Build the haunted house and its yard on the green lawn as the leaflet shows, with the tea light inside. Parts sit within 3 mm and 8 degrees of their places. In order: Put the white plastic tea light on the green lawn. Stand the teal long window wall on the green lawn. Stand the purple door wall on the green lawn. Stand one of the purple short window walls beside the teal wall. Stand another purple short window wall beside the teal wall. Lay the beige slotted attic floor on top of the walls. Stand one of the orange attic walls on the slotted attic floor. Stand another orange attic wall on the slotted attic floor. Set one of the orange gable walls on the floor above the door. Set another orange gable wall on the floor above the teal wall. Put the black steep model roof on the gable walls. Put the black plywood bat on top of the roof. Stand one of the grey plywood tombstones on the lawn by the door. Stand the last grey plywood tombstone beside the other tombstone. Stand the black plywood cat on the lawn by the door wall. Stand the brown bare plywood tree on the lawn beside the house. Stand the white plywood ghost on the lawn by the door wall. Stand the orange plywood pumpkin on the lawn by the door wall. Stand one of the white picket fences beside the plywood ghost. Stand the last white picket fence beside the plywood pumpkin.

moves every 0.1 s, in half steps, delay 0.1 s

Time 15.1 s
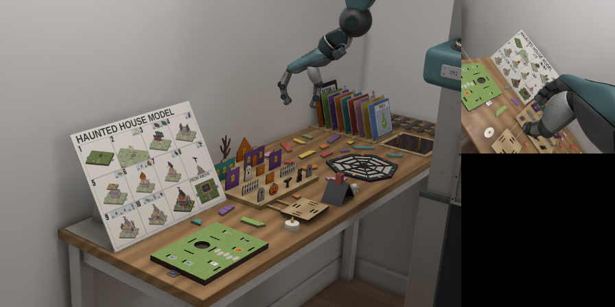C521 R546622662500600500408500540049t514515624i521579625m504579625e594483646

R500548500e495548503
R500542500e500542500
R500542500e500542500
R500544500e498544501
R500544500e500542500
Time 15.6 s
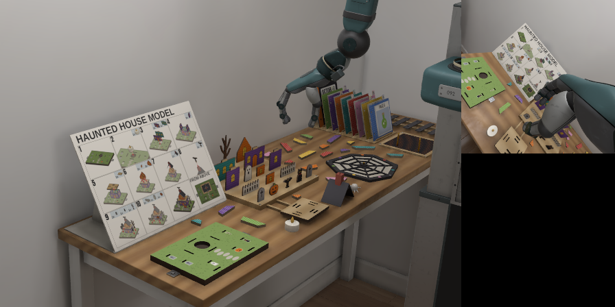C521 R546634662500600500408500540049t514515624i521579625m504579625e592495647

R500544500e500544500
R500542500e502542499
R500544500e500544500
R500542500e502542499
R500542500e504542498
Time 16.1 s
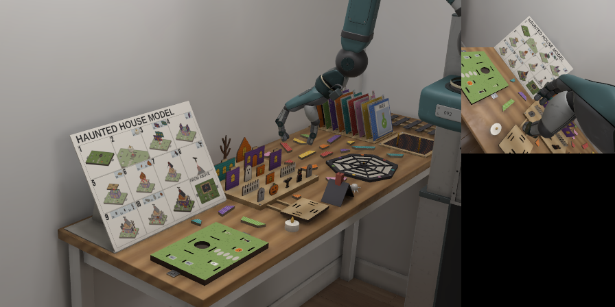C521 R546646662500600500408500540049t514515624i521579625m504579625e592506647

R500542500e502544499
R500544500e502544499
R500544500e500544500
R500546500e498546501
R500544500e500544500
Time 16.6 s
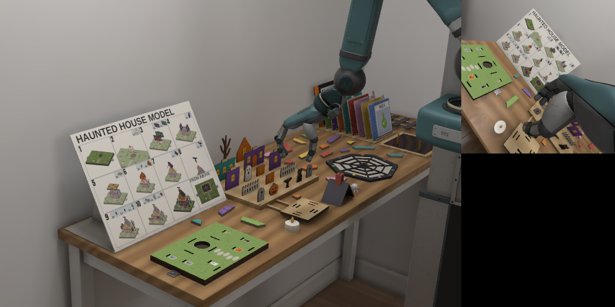C521 R546657662500600500408500540049t514515624i521579625m504579625e592518647

R500544500e502544499
R500546500e500546500
R500546500e500546500
R500546500e500546500
R500546500e500546500
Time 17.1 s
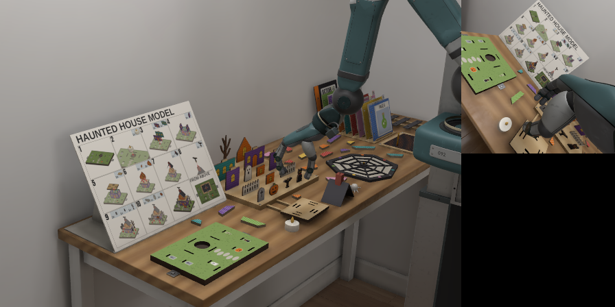C521 R546669662500600500408500540049t514515624i521579625m504579625e592529647

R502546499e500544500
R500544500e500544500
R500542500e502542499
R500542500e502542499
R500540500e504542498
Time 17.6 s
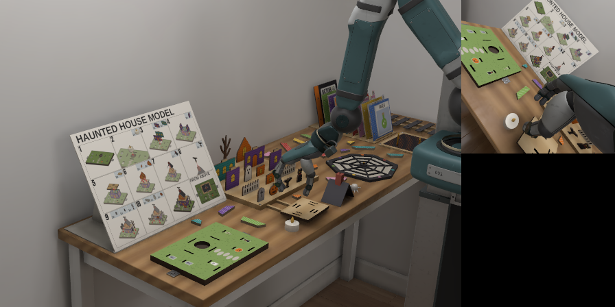C521 R546681662500600500408500540049t514515624i521579625m504579625e592541647

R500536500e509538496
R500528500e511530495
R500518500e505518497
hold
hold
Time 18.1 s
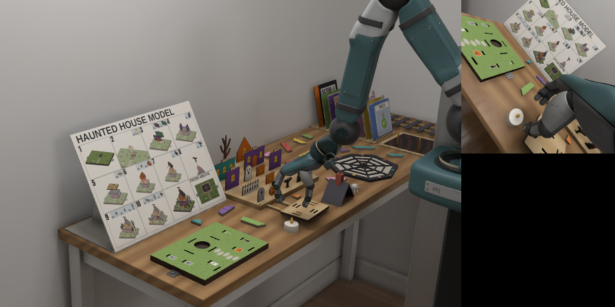C521 R546688662500600500408500540049t514515624i521579625m504579625e594550646

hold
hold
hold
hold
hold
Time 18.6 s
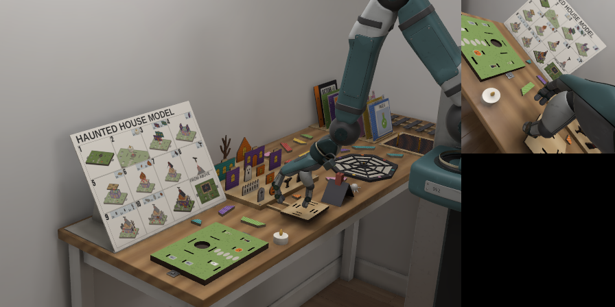C521 R546688662500600500408500540049t514515624i521579625m504579625e594550646

R494502483500496500500
R485502465500490500500
R476502445500482500500
R473504433500480500500
R474506437500482500500
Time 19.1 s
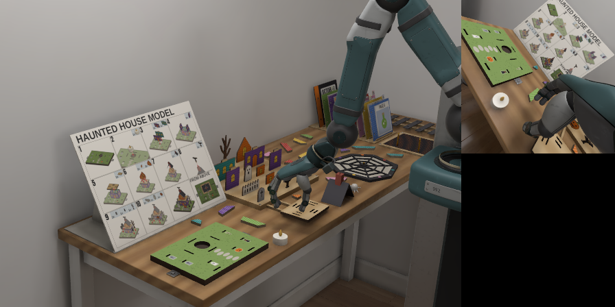C521 R543688655500600500405500531049t514515624i521579625m504579625e592550643

R480506448500486500500
R486506467500492500500
R493508481500496500500
hold
R498504496
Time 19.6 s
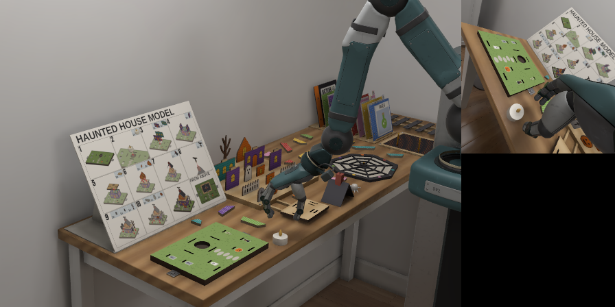C521 R539690646500600500403500522049t514515624i521579625m504579625e589551638

R499500498500500500500
hold
R499504498
R496520491500498500500
R491538482500494500500
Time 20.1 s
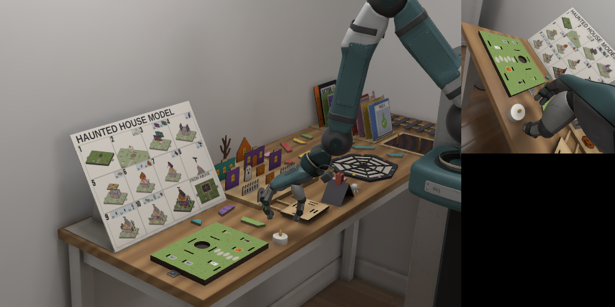C521 R539691645500600500403500522049t514515624i521579625m504579625e588552638

R492550479500494500500
R493550481500496500500
R497540488
R497526495500498500500
R500512500
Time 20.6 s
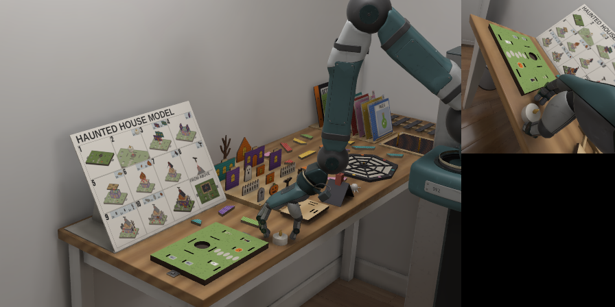C521 R537702641500600500402500519049t514515624i521579625m504579625e578561638

R500504500
hold
hold
Rt501505500i500495500m500496500
hold
Ri500495500m500496500
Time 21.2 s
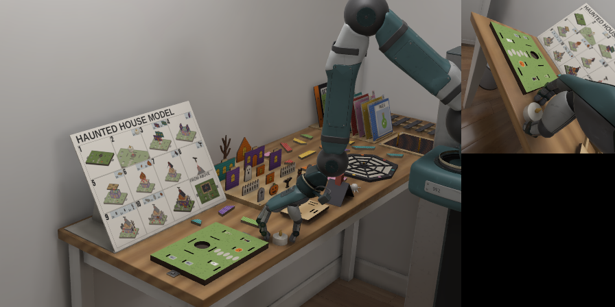C521 R537703641500600500402500518045t515517624i521577625m504577625e577562638

Rt500503500i500495500m500496500
Rt500503500i500495500m500496500
Ri500495500m500496500
Rt500503500i500495500m500496500
Rt500503500i500498500m500496500
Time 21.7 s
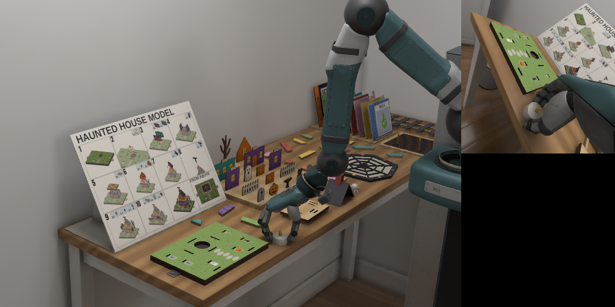C521 R537703641500600500402500518034t515521624i521570625m504571625e577562638

Rt500498501i500501500m500496501
Rm500496501
Rt500503500i500497500m500501500
Rt501509498i500494499m500501499
hold
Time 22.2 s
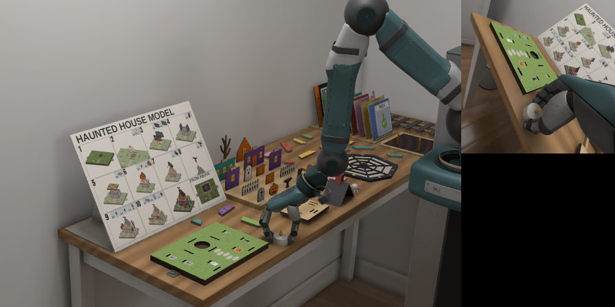C521 R537703641500600500402500518033t515520625i521568626m504568626e577562638

Rt500506499m500498499
R500496500t500506499i500495499
R493482499t500507499i500494498m500497499
R482468495500498500500t501508499i499494499
R454468487500494500500
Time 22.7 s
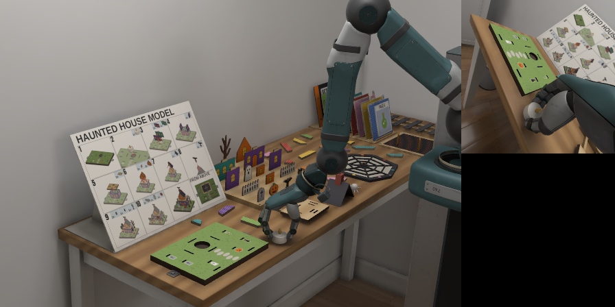C521 R536700641500600500402500518031t515522624i522568625m504568625e578561638

R423478479500490500500m500498500
R406486474500490500500
R402490471500490500500
R404492470500492500500t501509498i500493498
R406494470500492500500t501510498i500492498m500497499
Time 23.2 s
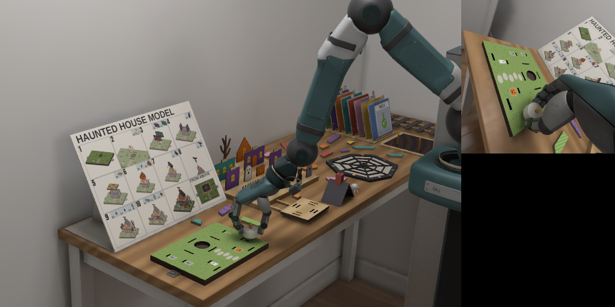C521 R516696635501600500401501510031t515522624i521568626m504568625e578561633

R405494472501492502500t501511498
R407494473501494502500
R423494477499496503500
R440494480499496503500
R461496488
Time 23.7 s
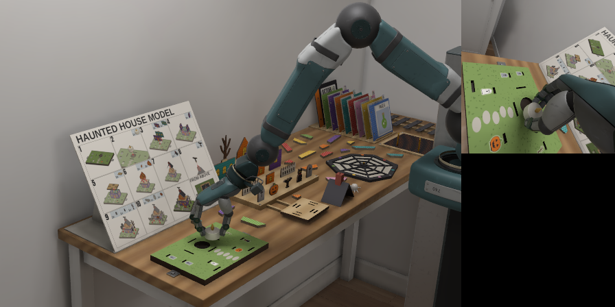C521 R494694629500600500400500505030t515523624i521568626m504568625e572568630

R477498493500498500500
R489498496
hold
hold
hold
R499514498
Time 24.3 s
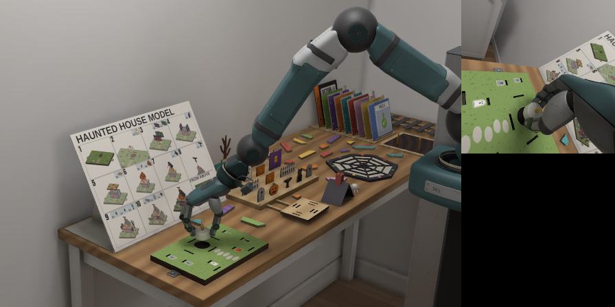C521 R489694628500600500400500503030t515523624i521568626m504568625e570570629

R498526496
R498524496
R499510498
hold
hold
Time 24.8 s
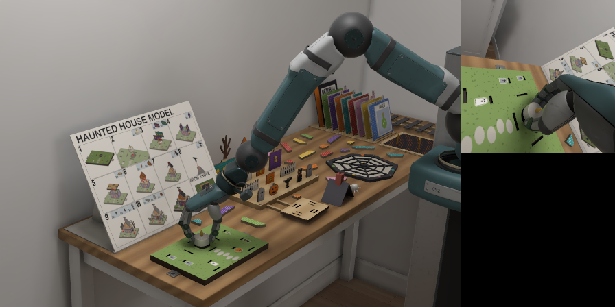C521 R489698627500600500400500503030t515523624i521568626m504568625e568573628

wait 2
R501504502
R503506501
R502508499
R500508500
R500510500
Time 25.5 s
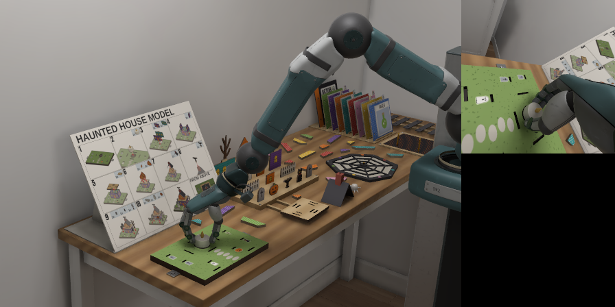C521 R489699627500600500400500503030t515523624i521568626m504568625e568573629

R500510500
R500508500
R500510500
hold
R500500500
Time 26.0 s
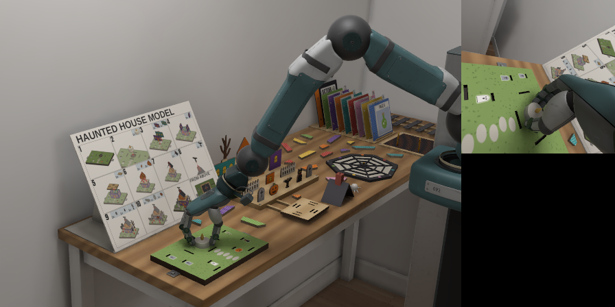C521 R489700627500600500400500503030t515522624i521567625m504568625e567575629

hold
hold
hold
hold
hold
Rt501508499i500495499m500498500
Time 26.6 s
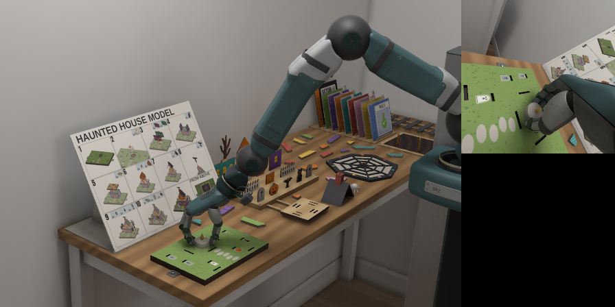C521 R489700627500600500400500503030t515522624i521567625m504568625e567574629

Rt500502500i500498500m500499500
Rt500499500i500501500m500501500
Rt500497500i500504500m500504500
R500502500t500495500i500507500m500507500
Rt500495500i500509500m500506500
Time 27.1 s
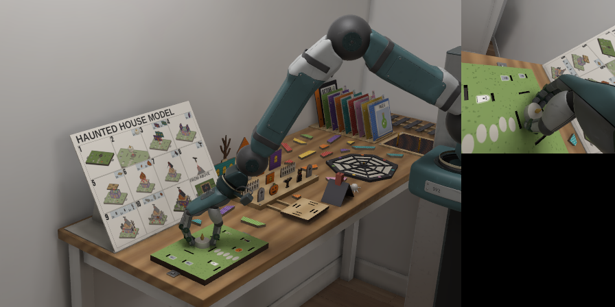C521 R489700627500600500400500503035t515520624i521570625m504570625e567574629

Rt501495500i500508500m500504500
Ri500506500
R500496500
R500478500
R500456500t500502500i500499500
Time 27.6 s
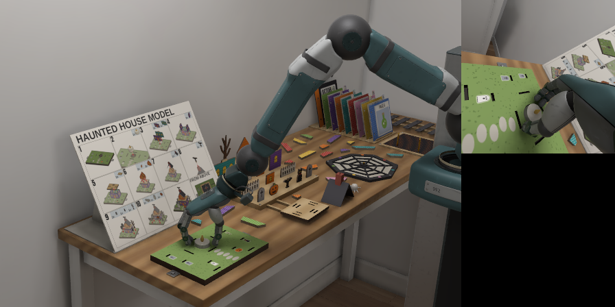C521 R489700627500600500400500503047t515515624i521579625m504575625e567574629

R500444500t500503500i500497500
R500448500
R500462500
R500476500
hold
